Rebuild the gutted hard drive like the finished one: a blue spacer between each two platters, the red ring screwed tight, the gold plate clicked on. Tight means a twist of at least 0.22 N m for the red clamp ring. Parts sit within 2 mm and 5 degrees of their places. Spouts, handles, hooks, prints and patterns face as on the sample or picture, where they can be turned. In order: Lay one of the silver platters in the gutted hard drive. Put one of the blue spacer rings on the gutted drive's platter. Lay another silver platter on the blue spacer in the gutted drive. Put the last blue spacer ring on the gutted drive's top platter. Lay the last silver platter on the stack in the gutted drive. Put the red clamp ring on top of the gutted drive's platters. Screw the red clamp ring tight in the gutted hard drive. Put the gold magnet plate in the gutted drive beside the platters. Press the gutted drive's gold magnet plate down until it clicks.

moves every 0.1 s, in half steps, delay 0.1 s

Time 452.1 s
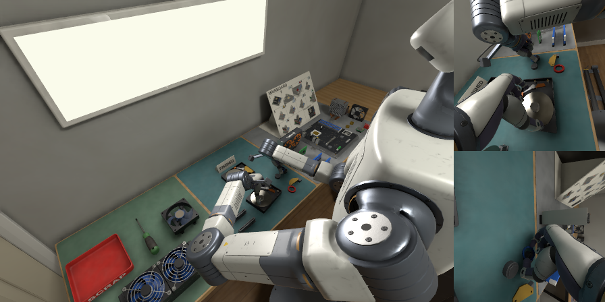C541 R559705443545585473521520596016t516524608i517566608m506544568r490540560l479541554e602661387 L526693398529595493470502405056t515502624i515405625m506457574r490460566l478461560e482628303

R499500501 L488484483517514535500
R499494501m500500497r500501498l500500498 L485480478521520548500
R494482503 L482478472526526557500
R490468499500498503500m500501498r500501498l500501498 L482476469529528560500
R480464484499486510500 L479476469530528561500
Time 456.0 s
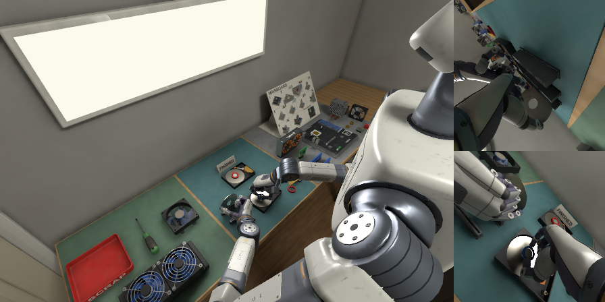C541 R526702398502600492413506549017t517524608i517567608m506545563r490543555l478542551e629658390 L492694384431525568428471437056t515502624i515404625m506457574r490460566l478461560e486636266

R499510501 L497500503
R499506501t500509496i502491496 Lt500495500i500507501
R499504501t500503499i500497499 Lt500495500i500508501
Rt500499500i500501500 Lt500495500
Rt499496500i499503500 Lt500499500i500505500
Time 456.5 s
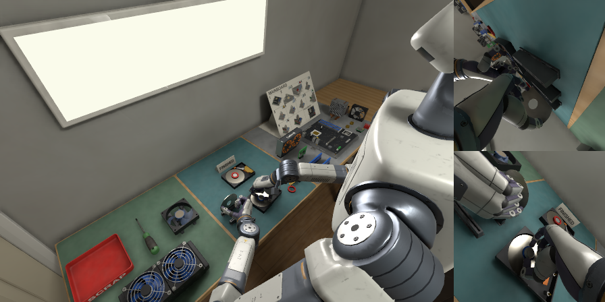C541 R526704398502600492413506549017t516524608i517567609m506545563r490543555l478542551e629658390 L492694384431525568427471438049t515497624i515410625m506457574r490460566l478461560e486636266

Rt499494500i499506500 Lt500495500
R500502500t500494499i499509499m500499505r500498504l500499504 Lt500487500i501512500m500500498r500500498l501500498
Ri499506499m500498507l500499503 Lt500479500i501520500m500500497r500500497
Rt501499499m500498508r500498507l501498506 Lt501477499i502522499m500500497l501500497
Rm500500506l500499503 Lm500500497r500500497l501500497
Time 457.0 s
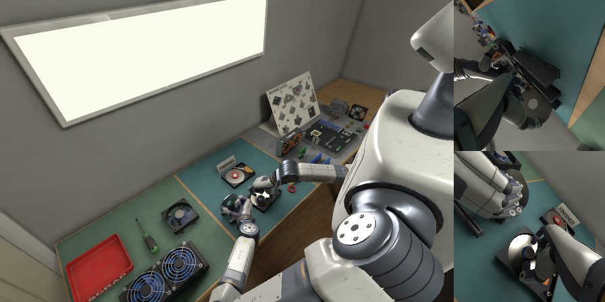C541 R526704398502600492413506549027t516518607i516575608m506543569r490541559l478541554e629658389 L492694384432525569427471438048t515497624i515411625m506457572r490460564l479461558e486636266

Rm500501504r500500502l500500503 Lm500500497r500500497
Rr500500502l500500502 Li501522499m500500497r500500497l500500498
Rr500500502 Lm500500497r500500497l500500498
R499498501m500500501
R499492501r500500502l501500501 Lm500500497r500499497l500499498
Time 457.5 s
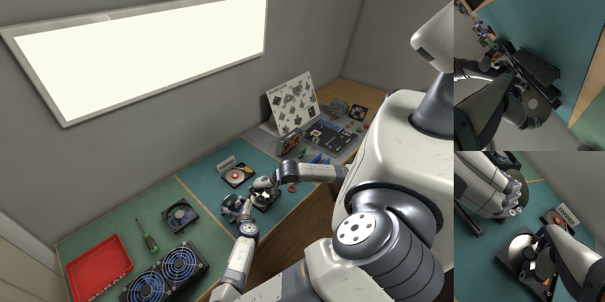C541 R526704398502600492413506549027t516518606i516575608m506544574r490541564l478540558e629658389 L492694384432525569427471438048t515497624i515410625m506457567r491460560l479461554e486636266

R499482501500498500500
R501468501500494500500l501500501 Lm500500497l500499498
R504460501499486501500r500499501 Lm500499498r499499498
R511466505500470503500
R517476508502452504500t500498501i500502500
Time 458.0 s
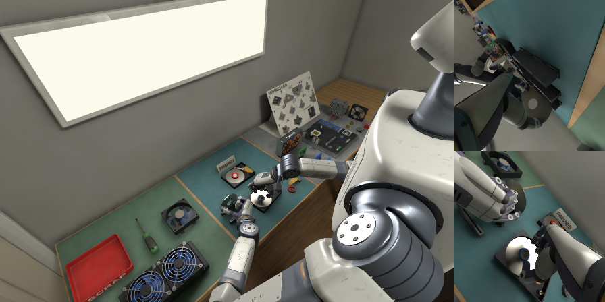C541 R527697398502600492410506543027t516518606i516576608m506544574r490540566l479540559e630658392 L492694384432525569427471438048t514497624i515410625m506456564r490459557l479459552e486636266

R521486509502436504500 L499500501m500499499r500498499l500499499
R524494509499426504500 L499496499
R527496512499422504500 L500484497
R529496511500422506500 L503470497
R529496511500422506500 L506456500497498497500
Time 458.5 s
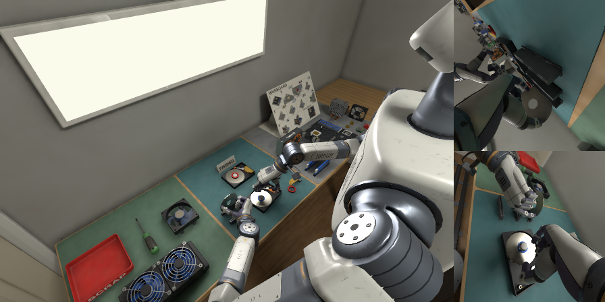C541 R533694400503600494401502485030t516516607i516577608m506544574r490540566l479540559e636646416 L492692384431525568427471438049t514497624i515410625m506455563r490457556l478458551e486635266

R527496509499420507500 L507448504495496490500e462458517
R526496511499422507500 L512452517491490478500
R526498511499422504500 L521464528483484465500
R527498509500422503500 L531474537477478451500
R527496509500422503500 L535480541473474441500
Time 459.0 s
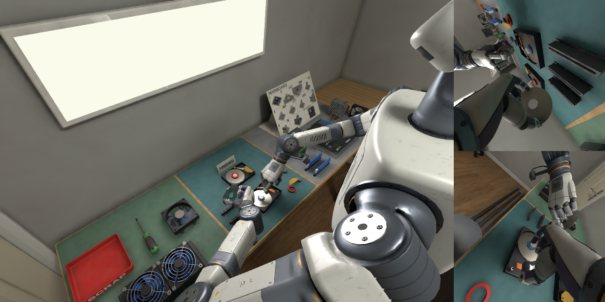C541 R540693403501600496433498426030t516516607i516577608m506544574r490540566l479540559e633632434 L495682387432543560428479434048t515496624i515411625m506455563r490457556l478458551e477626272

R527496509501422501500 L539488540470472439500
R527496509501422501500 L539496534470470439500
R526496508501422501500 L540508524471470437500
R526496508501420501500 L542516517471472437500e497482552
R526496508503420500500 L541524512471472437500e500486544
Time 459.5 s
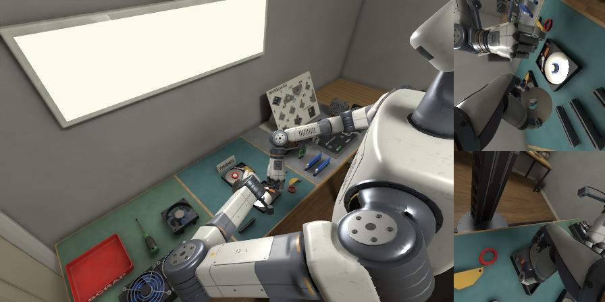C541 R547692405501600498495498400030t516516607i516577608m506544574r490540566l479540559e623630439 L506682394456585529441496420048t515496624i515411625m506455563r490457556l478458551e473619291

R527498509504422501500 L541528509471472437500e505496538
R527498509503426503500 L543532507473472439500e509504531
R530502509501430501500 L543530510474474443500
R534512510503446500500 L544528514477476448500
R537526513501466499500 L543524516480480457500
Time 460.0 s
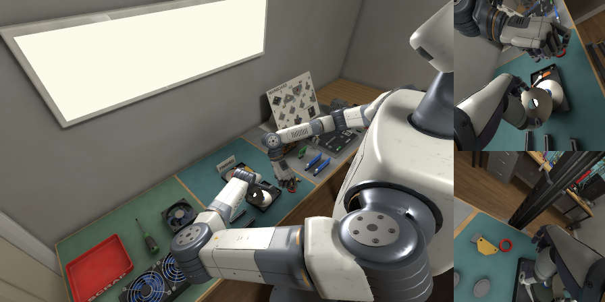C541 R554692407500600500557500418030t516516607i516577608m506544574r490540566l479540559e614629441 L518690396502600501461502408048t515496624i515411625m506455563r490457556l478458551e474618301

R540536513500484500500 L534516513486484468500
R540540513500494500500 L523510511491490480500
R531534510 L511504505495496490500
R521522506 L504502501
R510510504
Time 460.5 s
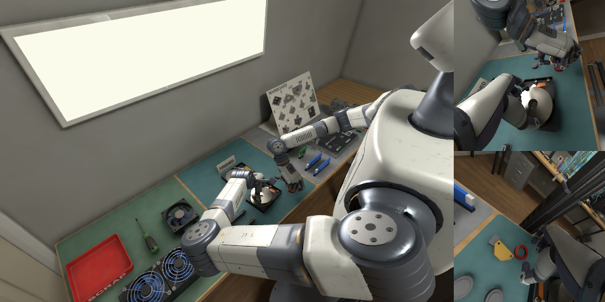C541 R563700410500600501566501425030t516516607i516577608m506544574r490540566l479540559e618628441 L526693398523597493470500404048t515496624i515411625m506455563r490457556l478458551e479623306

hold
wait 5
R501500499
hold
hold
hold
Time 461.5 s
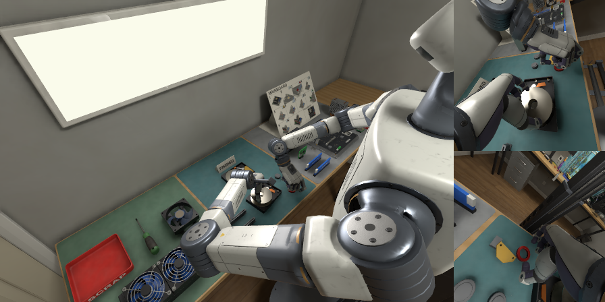C541 R564701411500600501565501424030t516516607i516577608m506544574r490540566l479540559e619628441 L526693398523597493470500404048t515496624i515411625m506455563r490457556l478458551e479623306

R500506500 L500502500
R500512500 L499506499500500497500
R501520499499500499500 L499512499
R503524500 L497516500500500494500
R501524501 L500516500
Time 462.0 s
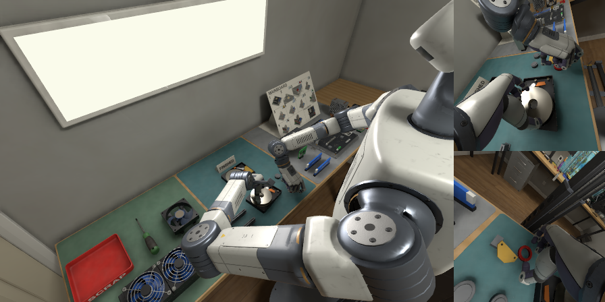C541 R564704410500600500565500424030t516516607i516577608m506544574r490540566l479540559e619629440 L525695398525597493470500404048t515496624i515411625m506455563r490457556l478458551e479623305

R501518501t500503499i501495500 L500514500500500497500
R500512500t500504499 L501510501
R499508499t500506499i500495500 L500506500
Rt500505500i500495500 L500502500t501485500i501515500m500501503r500501502l500501501
Ri500495500 Lt501496501i500503501m500502507r500501504l501501503
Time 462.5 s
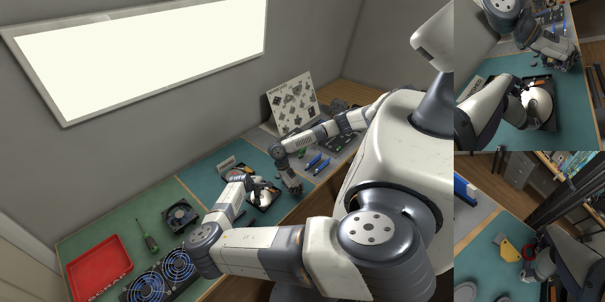C541 R564708411500600500565500424023t516520606i517572607m506544574r490540566l479540559e618631439 L526698398527596493470501405048t515496624i515411625m506455563r490457556l478458551e480625305

R500500500t500498500i500499500 Lt501504500i500495500m500501507r500503507l501502507
Rt500502499i501496499m500500499r500500499l500500499 Lt500506500i499494500m500501508r500502508l500501505
Rt500507498i501493497m500500497r500500497l500500497 Lt500507499i500493499m500500506
Rt501511497i502491496 Lt500504500i500497500l500500502
Rm500500497r500500497 L500498500t500501500
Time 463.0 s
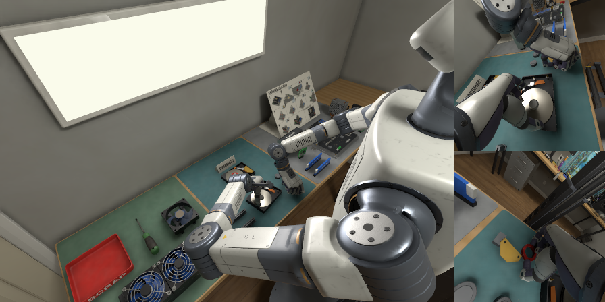C541 R564708411500600500565500424020t516522606i517570607m506544572r490540564l479540558e618631439 L525698398527596493470501404056t515502624i515404625m506457573r490460565l478460557e480625305

Rt501511497i502489497m500500497r500500497l501501498 L500496500i500501500r500500501
Rm500500497l501501498 L500496500l500500501
Rm500500497r500500497l501501498 L500494500
Rm500500497r500500497l500500498 L500484500
L499472499
